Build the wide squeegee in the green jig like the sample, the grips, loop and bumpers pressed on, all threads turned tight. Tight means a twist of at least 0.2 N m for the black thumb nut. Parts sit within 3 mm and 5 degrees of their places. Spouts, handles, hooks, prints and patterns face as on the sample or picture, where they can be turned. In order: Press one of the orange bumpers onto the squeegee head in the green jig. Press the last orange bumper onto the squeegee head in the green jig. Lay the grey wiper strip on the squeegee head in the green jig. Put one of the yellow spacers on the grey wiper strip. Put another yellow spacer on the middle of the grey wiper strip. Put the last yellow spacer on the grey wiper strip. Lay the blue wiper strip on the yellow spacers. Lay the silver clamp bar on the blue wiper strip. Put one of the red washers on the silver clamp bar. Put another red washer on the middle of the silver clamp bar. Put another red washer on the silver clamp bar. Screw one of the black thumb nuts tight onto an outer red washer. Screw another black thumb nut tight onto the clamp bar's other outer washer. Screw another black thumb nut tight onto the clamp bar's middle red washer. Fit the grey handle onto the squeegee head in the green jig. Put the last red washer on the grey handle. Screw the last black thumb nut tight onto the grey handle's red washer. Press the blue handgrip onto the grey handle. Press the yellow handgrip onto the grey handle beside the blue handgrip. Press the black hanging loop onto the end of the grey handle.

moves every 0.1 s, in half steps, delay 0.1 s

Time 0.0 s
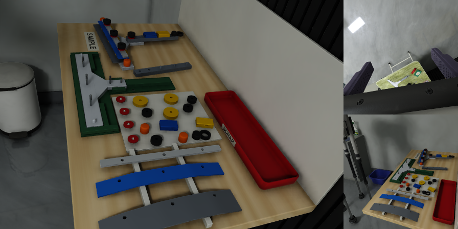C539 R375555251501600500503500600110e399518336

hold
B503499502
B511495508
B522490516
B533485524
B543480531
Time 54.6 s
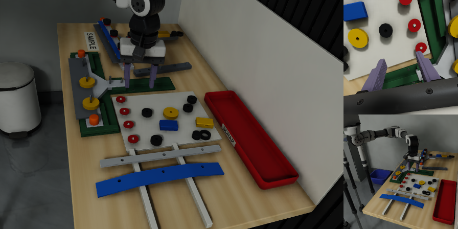C539 R499614420499600500401499487056e414558461

R605528466501538498500
R576530477501524498500
R544530489
R519520497
hold
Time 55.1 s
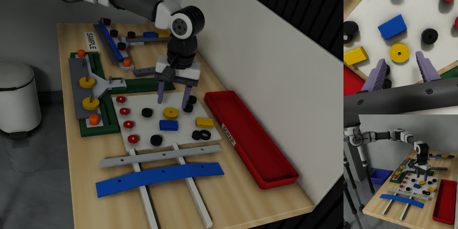C539 R519621413499600500401499511056e437560451

hold
hold
R500510500
R501522498
R499528497
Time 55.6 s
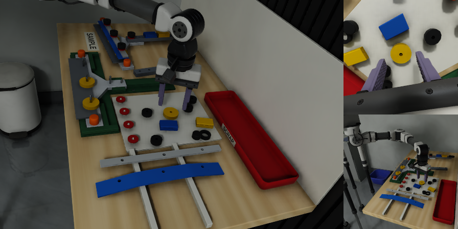C539 R520623413500600500401500511056e437561451

R498530499
R500526500
R500520500
hold
hold
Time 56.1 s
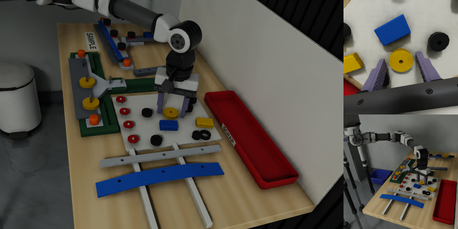C539 R519629413500600500401500511056e438564451

R500500500500500500481
hold
hold
hold
hold
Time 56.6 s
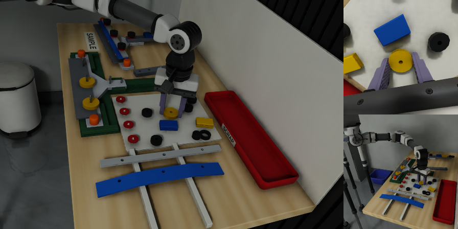C539 R519629413500600500401500511040e437564451

hold
R500500500500500500495
hold
hold
R500480500
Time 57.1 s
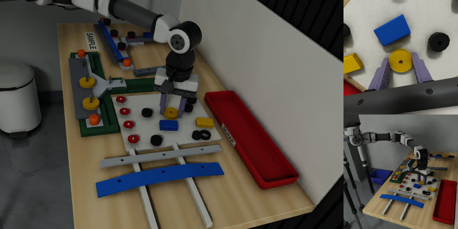C539 R519629413500600500401500511040e437564451

R499456502
R490428507
R477414516
R445428534e445474530
R415452552e414486540
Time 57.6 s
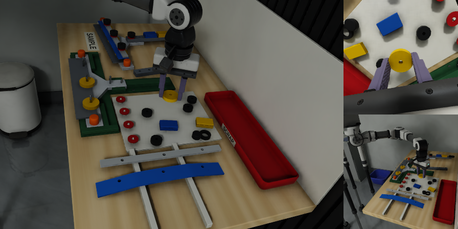C539 R516614415500600500401500511040e435557453

R401470563
R397478563
R397482563
R394482564
R394482564
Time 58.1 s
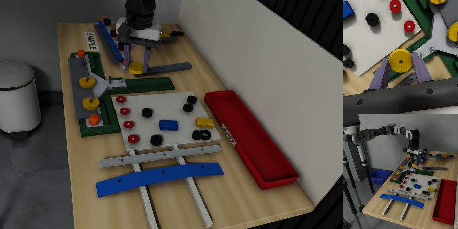C539 R489606432500600500401500511040e407554463

R397482563500500500500
R399482564
R399482564e384502485
R405484560
R415484552
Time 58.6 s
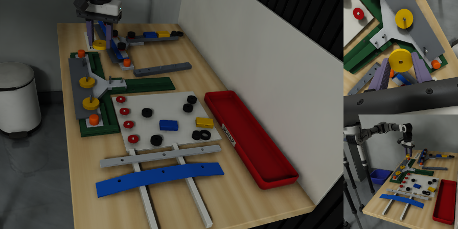C539 R460601449501600500401501511040e374553462

R436488539
R460492526
R481498513
hold
hold
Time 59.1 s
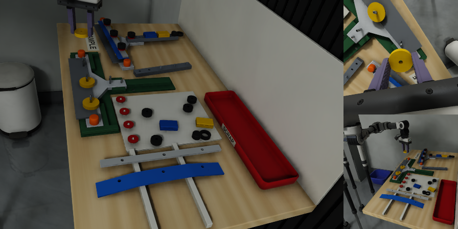C539 R448599457500600500401500511040e358552458

hold
R500514500
R501532498
R501552498
R501564498
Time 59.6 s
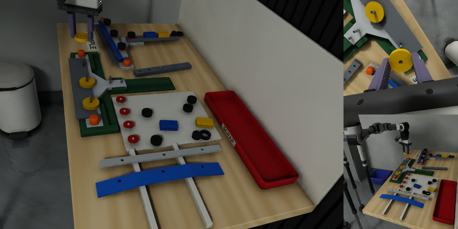C539 R448604456500600500401500511040e358554457

R501562498
R501552498
R500540500
R502528501
R500524500
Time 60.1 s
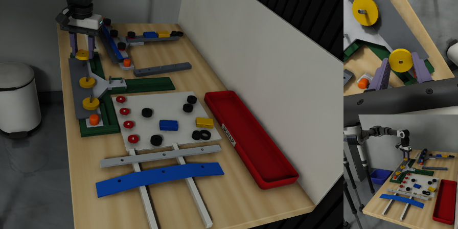C539 R448618456500600500401500511040e358561457

R500522500e499520497
R500514500e501516498
Re500502500
hold
hold
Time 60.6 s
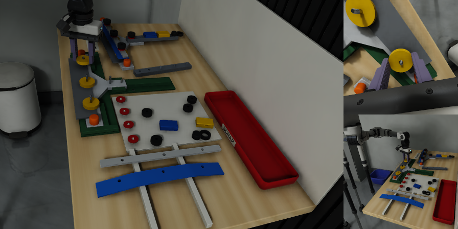C539 R448622456500600500401500511040e358564457

R500510500
R500518500
R500520500
R500516500501500498512
R500508500
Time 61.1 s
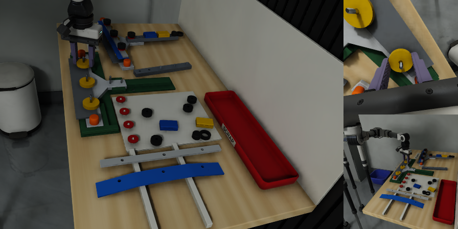C539 R448625456500600500401500511040e357565456

R500502500
hold
hold
hold
hold
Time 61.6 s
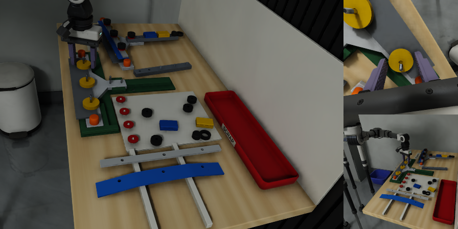C539 R448626456500600500401500511052e357566456

hold
R500478500
R502454496499498502500
R514436480499488502500
R529434456500474500496
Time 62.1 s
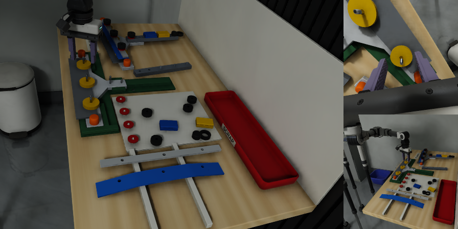C539 R448619456500600500400500509052e357563457

R548458427500456500500e561492521
R565488404497442501500
R571504392497436501500
R572504390499436502500
R571504392499436502500e620514511
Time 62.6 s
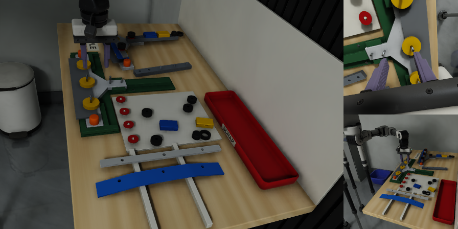C539 R464612432500600500407500463048e376560462

R570504393498434499500
R572506394498434499500
R572504394499434502500
R573504392499434502500
R573504392500434500500
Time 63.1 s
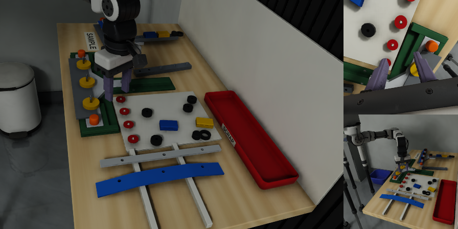C539 R484613403499600500445500416048e411562461

R572504394500434500500e622512448
R572504394500434500500e615512440
R572504394500434500500e607510432
R572506394500436500500
R567514401498444499500
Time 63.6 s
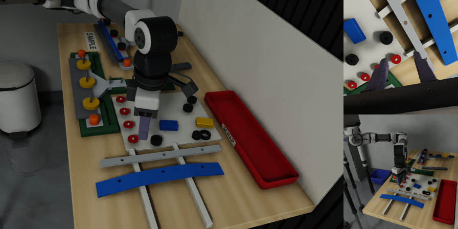C539 R504614374499600500503500400048e445564446

R560520411499454497500
R543526438501472498500
R525528463500488500500
R513518486
hold
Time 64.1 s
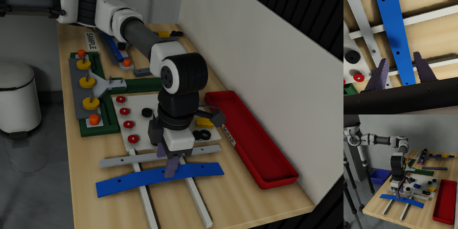C539 R516620356499600500532500405048e462566429

hold
hold
R500516500
R500530500
R502534501
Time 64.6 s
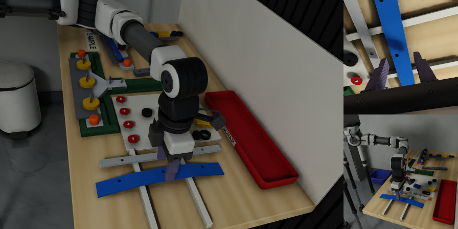C539 R516623356500600500531500405048e462567429

R502528501
R500518500
hold
R500500500
R500498500500500500487
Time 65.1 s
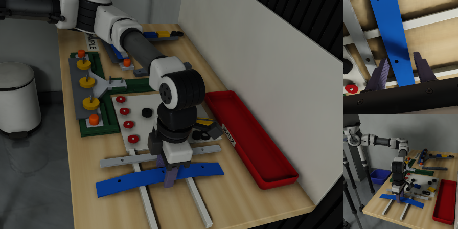C539 R516628356500600500531500405048e461570428

hold
R500500500
hold
hold
R500500500500500500497
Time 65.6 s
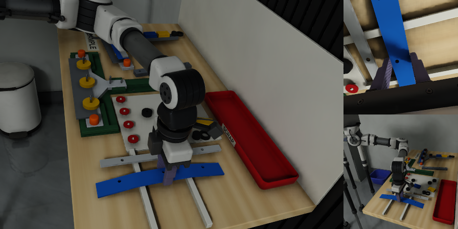C539 R516628356500600500531500405036e461570428

hold
hold
hold
hold
hold
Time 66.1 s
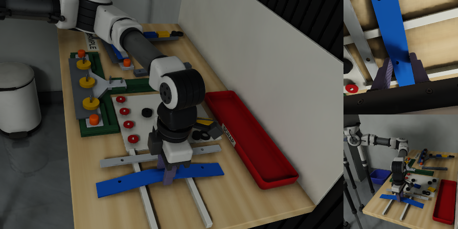C539 R516628356500600500531500405034e461570428

R500478500
R500452500
R500422500
R499398502
R493384510500506500500
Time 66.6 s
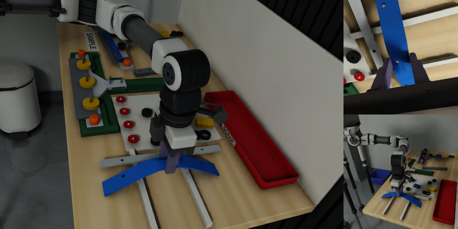C539 R516615356500600500531500405034e462565429

R483388523500514500500e490428522
R458424554500530500500
R434464582500548500500e429472575
R421488598500558500500
R420498600500560500500e398486581
